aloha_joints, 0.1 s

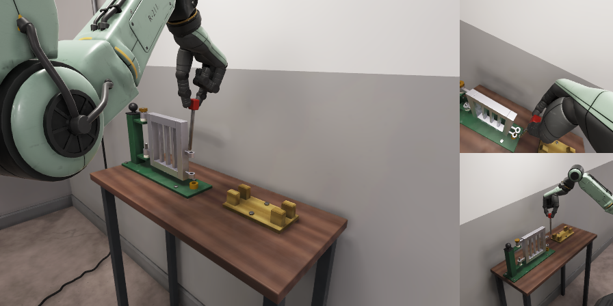R joints -23 4 127 -6 -95 30, 517 197 960, -3 23 -97, 99 -9 -5, 5, tips 20 39 149, 21 72 150, 9 53 76, -14 51 68. Torso joints 680. Camera 58 -261 1043, 76 57 -31, 61 -79 2
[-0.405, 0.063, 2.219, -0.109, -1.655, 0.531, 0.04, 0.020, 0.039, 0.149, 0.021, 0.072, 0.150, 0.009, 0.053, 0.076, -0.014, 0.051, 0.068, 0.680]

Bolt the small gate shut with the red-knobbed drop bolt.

[-0.412, 0.066, 2.214, -0.118, -1.652, 0.534, 0.00, 0.021, 0.051, 0.145, 0.023, 0.061, 0.146, 0.009, 0.053, 0.076, -0.014, 0.051, 0.067, 0.680]
